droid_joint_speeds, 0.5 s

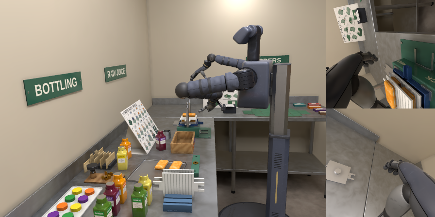R joints 110 79 -94 98 83 -69 20, 541 -450 1167, 0 0 -100, 100 0 0, 96, tips 15 -24 116, 21 118 117, 4 118 118, -13 119 114, -27 114 95. L joints 81 13 -108 128 15 -65 14, 393 -106 995, 79 -6 -62, 18 97 14, 96, tips 15 25 116, 21 -117 118, 4 -118 119, -13 -117 115, -28 -115 94. Torso joints 758. Base. Camera -156 1631 1414, 44 -87 -21, -90 -44 -5

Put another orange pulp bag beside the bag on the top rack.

[0.00, 0.00, 0.00, 0.00, 0.00, 0.00, 0.00, 0.00, 0.000, 0.000, 0.000, 0.000, 0.000, 0.000, 0.000, 0.000, 0.000, 0.000, 0.000, 0.000, 0.000, 0.000, 0.000, 0.11, -0.01, 0.56, 0.28, 0.65, -1.09, 0.53, 0.00, 0.000, -0.009, 0.005, 0.000, 0.006, 0.004, -0.002, 0.005, 0.003, 0.000, 0.008, 0.005, 0.000, 0.012, 0.008, -0.001, 0.000, 0.000, 0.000]
